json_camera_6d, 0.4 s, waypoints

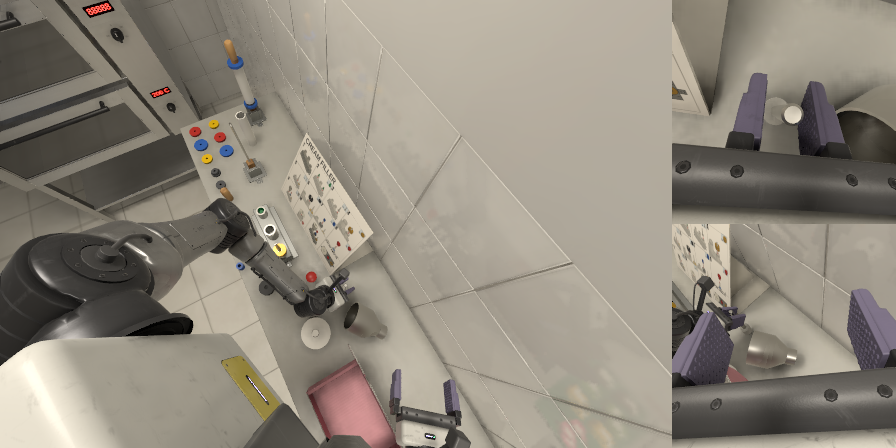R 174 318 538, 16 -73 66, 98 16 -6, 94. L 33 209 900, 61 -10 78, 52 79 -31, 28. Base. Head 45 69. Camera 1011, 0 -36 -93
{"right": {"position": [0.174, 0.318, 0.538], "rotation": [0.061, -0.658, -0.750, 0.984, 0.164, -0.064], "gripper": 0.094}, "left": {"position": [0.033, 0.209, 0.900], "rotation": [0.590, -0.599, -0.541, 0.524, 0.794, -0.308], "gripper": 0.028}, "base": [0.000, 0.000, 0.000], "head": [0.784, 1.200]}

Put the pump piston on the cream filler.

{"right": {"position": [0.174, 0.317, 0.537], "rotation": [0.061, -0.658, -0.750, 0.984, 0.163, -0.064], "gripper": 0.094}, "left": {"position": [0.033, 0.209, 0.902], "rotation": [0.591, -0.602, -0.537, 0.525, 0.792, -0.310], "gripper": 0.000}, "base": [0.000, 0.000, 0.000], "head": [0.782, 1.200]}
